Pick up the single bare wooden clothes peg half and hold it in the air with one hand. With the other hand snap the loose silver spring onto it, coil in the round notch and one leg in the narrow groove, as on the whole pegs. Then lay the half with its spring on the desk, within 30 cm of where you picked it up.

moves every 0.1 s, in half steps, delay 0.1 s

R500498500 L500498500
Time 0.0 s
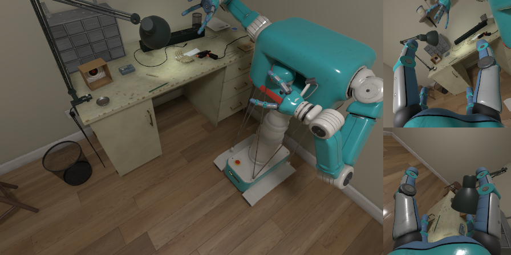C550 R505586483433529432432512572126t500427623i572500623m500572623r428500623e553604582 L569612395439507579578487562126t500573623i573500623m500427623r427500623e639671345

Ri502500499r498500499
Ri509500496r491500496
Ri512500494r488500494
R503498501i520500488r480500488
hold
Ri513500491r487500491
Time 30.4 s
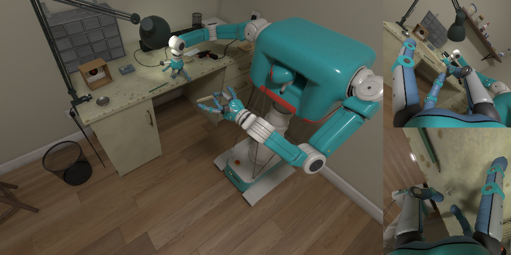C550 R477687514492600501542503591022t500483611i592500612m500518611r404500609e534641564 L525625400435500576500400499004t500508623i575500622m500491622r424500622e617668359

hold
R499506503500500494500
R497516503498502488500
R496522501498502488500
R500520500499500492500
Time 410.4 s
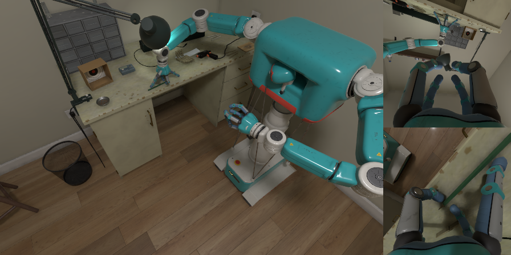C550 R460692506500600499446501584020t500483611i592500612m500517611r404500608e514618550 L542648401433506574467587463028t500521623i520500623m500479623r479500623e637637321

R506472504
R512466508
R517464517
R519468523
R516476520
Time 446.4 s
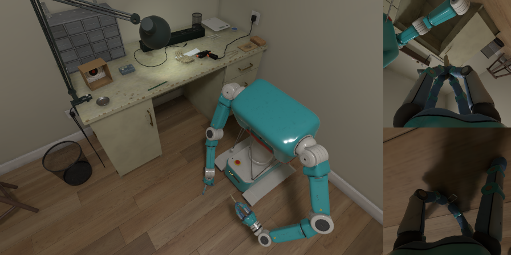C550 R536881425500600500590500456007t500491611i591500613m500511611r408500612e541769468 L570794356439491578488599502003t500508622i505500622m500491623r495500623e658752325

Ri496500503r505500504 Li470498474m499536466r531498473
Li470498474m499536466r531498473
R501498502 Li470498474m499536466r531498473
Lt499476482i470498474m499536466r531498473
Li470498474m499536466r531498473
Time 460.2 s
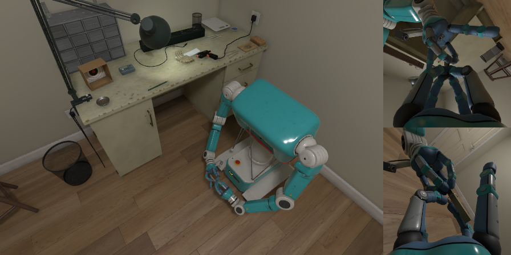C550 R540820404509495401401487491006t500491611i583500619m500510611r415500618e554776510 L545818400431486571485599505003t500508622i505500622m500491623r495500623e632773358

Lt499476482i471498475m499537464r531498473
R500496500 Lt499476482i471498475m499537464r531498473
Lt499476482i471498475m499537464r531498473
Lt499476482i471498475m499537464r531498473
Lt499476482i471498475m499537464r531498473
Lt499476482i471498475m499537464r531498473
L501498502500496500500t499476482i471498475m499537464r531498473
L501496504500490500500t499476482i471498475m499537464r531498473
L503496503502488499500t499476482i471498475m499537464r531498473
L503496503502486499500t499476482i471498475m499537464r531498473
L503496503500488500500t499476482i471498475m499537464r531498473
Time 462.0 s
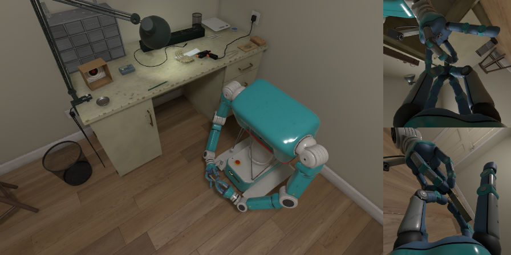C550 R540820404509495401401487491006t500491611i584500619m500510611r415500618e554776510 L545818401424486563485599504003t500508622i505500622m500491623r495500623e638775361

Rt500497500m500503500 Lt499476482i471498475m499537464r531498473
Rt500495500i499500501m500504500 Lt499476482i471498475m499537464r531498473
Rt500492500i505500497m500507500r495500497 Lt499476482i471498475m499537464r531498473
Ri508500494r492500494 Lt499476482i471498475m499537464r531498473
Ri506500495 Lt499476482i471498475m499537464r531498473
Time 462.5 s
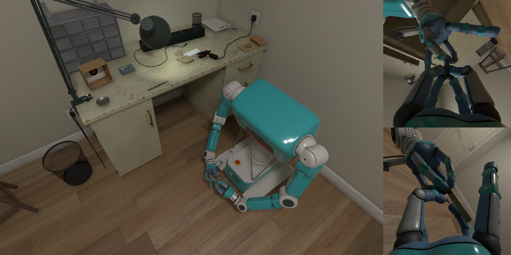C550 R540820404509495401401487491014t500487611i584500618m500514611r415500617e554776510 L545818401424486563485599504003t500508622i505500622m500491623r495500623e638775361

Ri508500493r496500497 Lt499476482i471498475m499537464r531498473
Ri508500493r496500497 Lt499476482i471498475m499537464r531498473
Rr496500497 Lt499476482i471498475m499537464r531498473
Lt499476482i471498475m499537464r531498473
Rr497500497 Lt499476482i471498475m499537464r531498473
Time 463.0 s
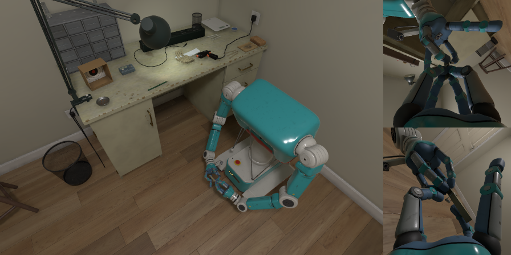C550 R540820404509495401401487491022t500483611i591500613m500518611r407500611e554776510 L545818401424485563485599504003t500508622i505500622m500491623r495500623e638775361

Ri505500496r498500498 Lt499476482i471498475m499537464r531498473
R500498500 Lt499476482i471498475m499537464r531498473
R499502503 Lt499476482i471498475m499537464r531498473
R498506505e490500497 Lt499476482i471498475m499537464r531498473
R499510509e486498497 Lt499476482i471498475m499537464r531498473
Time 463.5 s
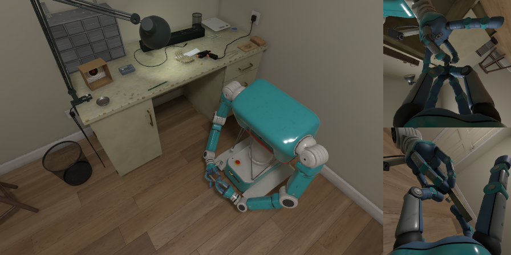C550 R540821404509495401401487491022t500482611i595500610m500518611r404500609e554776509 L545818401424485563485599504003t500508622i505500622m500491623r495500623e638775361

R497510510e490500497 L500496500t499476482i471498475m499537464r531498473
R497508510499498498500e499502496 L499490498t499476482i471498475m499537464r531498473
R500500504e501502497 L502484495t499476482i471498475m499537464r531498473
R501484497499496496500e505500502 L504476492501500497500t499476482i471498475m499537464r531498473
R503470490500494494500e505498507 L502468489503500497500t499476482i471498475m499537464r531498473
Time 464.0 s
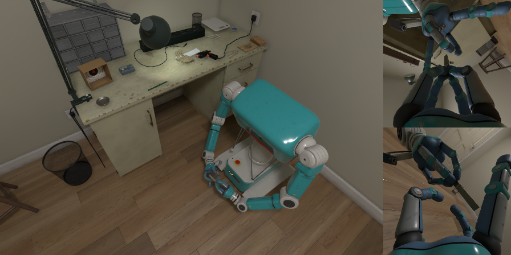C550 R539823406510495401401488490022t500482611i596500609m500518611r404500609e552776509 L546815400423486563485599504003t500508622i505500622m500491623r495500623e641774359

R503458486499492492500e499498509 L503458484503500497500t499476482i471498475m499537464r531498473
R503450484499490492500e495498510 L504448482502500495500t499476482i471498475m499537464r531498473
R504442482498488490500e495498508 L507442478502500495500t499476482i471498475m499537464r531498473
R504436477498488490500e493498505 L506434476504500494500t499476482i471497475m499537464r531498473
R504430475496488489500e490498502 L506428475504500494500t499476482i471497475m499537464r531498473
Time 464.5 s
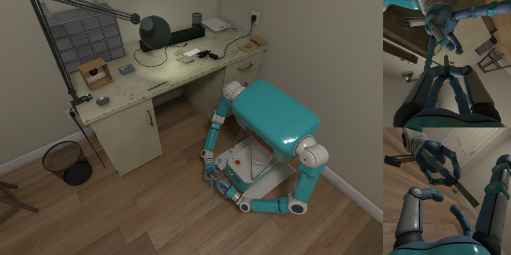C550 R540810401519493402402496481022t500482611i596500609m500518611r404500609e551775512 L547803395423488562490599507003t500508622i505500622m500491623r495500623e650770349

R504428475495486487500e478496499 L507426474504498494500t499476482i471497475m499537464r531498473
R504430475498486488500 L507428474504498494500t499476482i471497475m499537464r531498473
R504436477498488488500 L506434476504500494500t499476482i471497475m499537464r531498473
R506446481498490488500 L506442481505500496500t499476482i471497475m499537464r531498473
R505454483497492492500 L505450483503500497500t499476482i471497475m499537464r531498473
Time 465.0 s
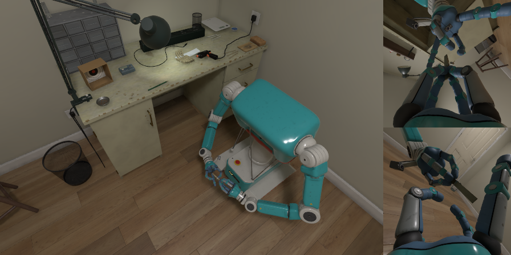C550 R542792395529487405405507470022t500482611i596500609m500518611r404500609e544774511 L548784388421490561496599511003t500508622i505500622m500491623r495500623e656763337

R501460487498494494500 L503460486501500497500t499476482i471497475m499537464r531497473
R503470490498494494500 L502468489501500497500t499476482i471497475m499537464r531497473
R502480495499496496500e500502494 L502478493t499476482i471497475m499537464r531497473
R501486497499498498500e507502495 L501486497t499476482i471497475m499537464r531497473
Lt499476482i471497475m499537464r531497473
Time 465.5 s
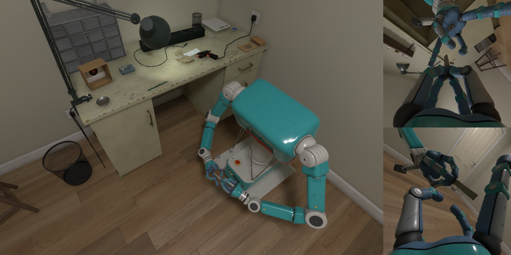C550 R542784392533484407407511465022t500482611i596500609m500518611r404500609e542773510 L549776385421492561499599512003t500508622i505500622m500491623r495500623e657759332

Lt499476482i471497475m499537464r531497473
Lt499476482i471497475m499537464r531497473
Lt499476482i471497475m499537464r531497473
R500496500 L500496500t499476482i471497475m499537464r531497473
R500490500e509498497 L500490500t499476482i471497475m499537464r531497473
R500482500e519492495 L500482500t499476482i471497475m499537464r531497473e499484498
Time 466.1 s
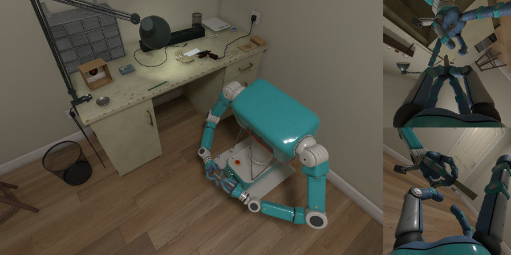C550 R542784392534484407407511465022t500482611i596500609m500518611r404500609e542773509 L549776385421492561499599512003t500508622i505500622m500491623r495500623e657758332

R500474500e523484494 L500474500t499476482i471497475m499537464r531497473e498476501
R500470500e521476492 L500468500t499476482i471497475m499537464r531497473e499470503
R500462500498500501500e521468492 L500462500t499476482i471497475m499537464r531497473e499462503
R500456500e519462493 L500456500t499476482i471497475m499537464r531497473e499456503
R500448500e518460496 L502450499t499476482i471497475m499537464r531497473e501452502
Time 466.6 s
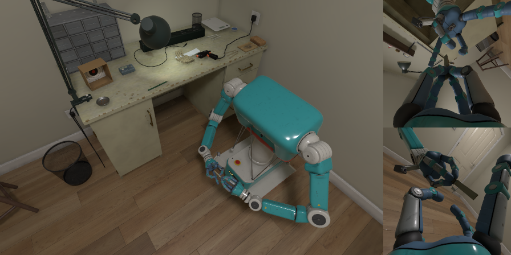C550 R542775391534483407407510464022t500482611i596500609m500518611r404500609e548766508 L548767385421491561498599512003t500508622i505500622m500491623r495500623e657749332

R500444500501500502500e516460498 L503444501501500502500t499476482i471497475m499537464r531497473e502452499
R500450500e516460496 L501450502t499476482i471497475m499537464r531497473e500454500
R501456502e513460495 L500454500498500501500t499476482i471497475m499537464r531497473e499456503
R500458500e513460495 L500456500t499476482i471497475m499537463r531497473e500456504
R500456500e512460493 L501456502t499476482i471497475m499537463r531497473e500456504
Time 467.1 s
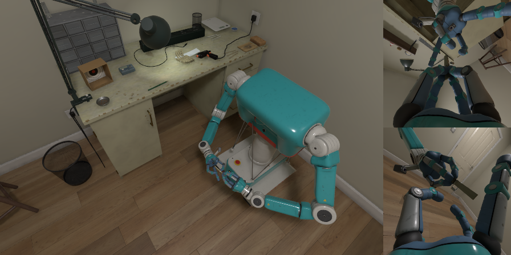C550 R542762391534484407407509464022t500482611i596500609m500518611r404500609e552754507 L549754385421491561498599511003t500508622i505500622m500491623r495500623e657736332

R501460502e513460495 L501460502t499476482i471497475m499537463r531497473e500458506
R501460502e511460496 L502460499t499476482i471497475m499537464r531497473e500458506
R502458499e511458494 L502458499t499476482i471497475m499537464r531497473e500458506
R502456499e511458494 L500456500t499476482i471497475m499537463r531497473e500456504
R500458500e509458495 L501458502t499476482i471497475m499537463r531497473e500456504
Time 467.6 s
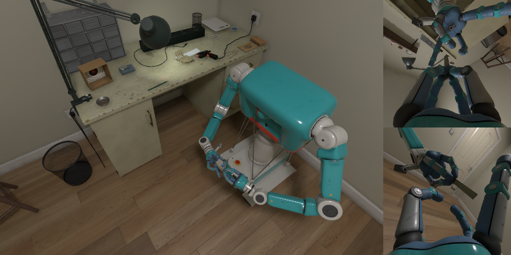C550 R542751391534483407407509464022t500482611i596500609m500518611r404500609e555743505 L549743385421491561498599511003t500508622i505500622m500491623r495500623e657724334

R500456500e509458497 L501456502t499476482i471497475m499537463r531497473e500458504
R501456502e509458497 L500456500t499476482i471497475m499537463r531497473e500458504
R503460501e509458497 L500460500t499476482i471497475m499537463r531497473e500458504
R500458500e509458495 L503458501t499476482i471497475m499537463r531497473e500456504
R500456500e509458495 L503456501t499476482i471497475m499537463r531497473e501456504
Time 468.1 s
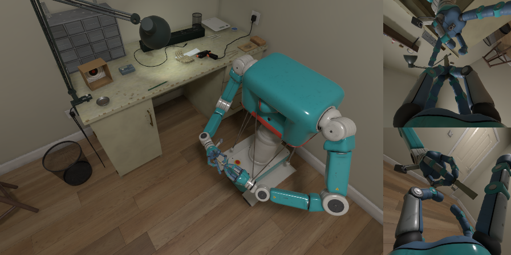C550 R542740391534484407407510464022t500482611i596500609m500518611r404500609e557731504 L548732385421491561498599511003t500508622i505500622m500491623r495500623e657712335

R501458502e509458495 L500458500t499476482i471497475m499537463r531497473e500458504
R503458501e509458497 L500458500t499476482i471497475m499537463r531497473e500458504
R502458499e509458495 L501458502t499476482i471497475m499537463r531497473e500458504
R500458500e509458495 L503458501t499476482i471497475m499537463r531497473e500458504
R501460502e509458495 L502460499502500499500t499476482i471497475m499537463r531497473e500458504
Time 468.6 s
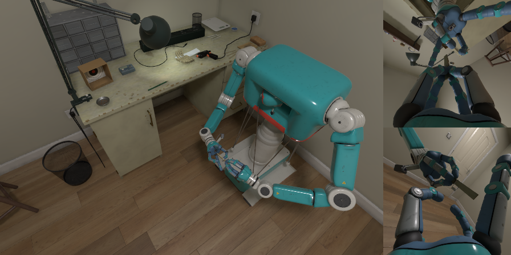C550 R542730391534484407407509464022t500482611i596500609m500518611r404500609e559722503 L549722385421491561498599511003t500508622i505500622m500491623r495500623e657702336

R503458501e508458497 L501458502t499476482i471497475m499537463r531497473e500458504
R500458500e507458495 L501456502t499476482i471497475m499537463r531497473e500458504
R500458500502500499500e507458495 L501458502t499476482i471497475m499537463r531497473e500458504
R503456501e509458497 L501458502t499476482i471497475m499537463r531497473e500458504
R503456501e509458495 L502458499t499476482i471497475m499537463r531497473e501458504
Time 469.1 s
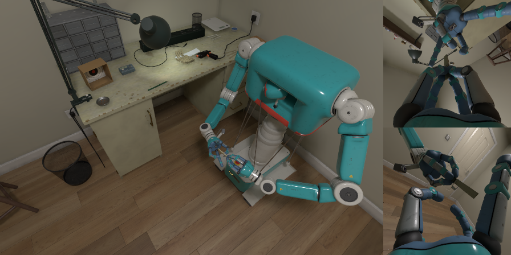C550 R542718391534484407407510464022t500482611i596500609m500518611r404500609e562708501 L549710385421491561498599512003t500508622i505500622m500491623r495500623e657688337

R501458502e509458495 L502458499t499476482i471497475m499537463r531497473e501456502
R500458500e507458495 L501458502t499476482i471497475m499537463r531497473e499458503
R500460500e506458493 L500458500t499476482i471497475m499537463r531497473e500460504
R501460502e508458493 L500458500t499476482i471497475m499537463r531497473e501458504
R503462501e510458492 L501460502t499476482i471497475m499537463r531497473e500458504
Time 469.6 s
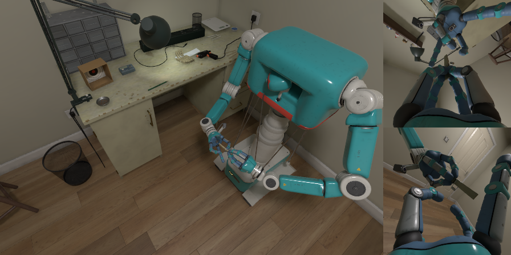C550 R542707392534484407407510464022t500482611i596500609m500518611r404500609e564696500 L549699385421491561498599512003t500508622i505500622m500491623r495500623e657676338

R500466500499500498500e509458490 L501466502t499476482i471497475m499537463r531497473e498460507
R500474500e507464491 L503474501t499476482i471497475m499537463r531497473e498468507
R502482499e508478493 L503482501t499476482i471497475m499537463r531497473e499480503
R501488502e509492497 Lt499476482i471497475m499537463r531497473e500490500
R501494502 Lt499476482i471497475m499537463r531497473
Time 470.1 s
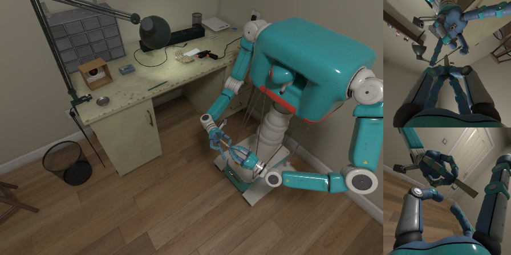C550 R542700392534483407407511464022t500482611i596500609m500518611r404500609e566689498 L549692385421491561498599512003t500508622i505500622m500491623r495500623e657670339

L500494500500500500500t499476482i471497475m499537463r531497473
Lt499476482i471497475m499537463r531497473
L500496500t499476482i471497475m499537463r531497473
Lt499476482i471497475m499537463r531497473
Rt500498501m500502501 Lt499476482i471497475m499537463r531497473
Rt500488509m500512509 Lt499476482i471497475m499537463r531497473
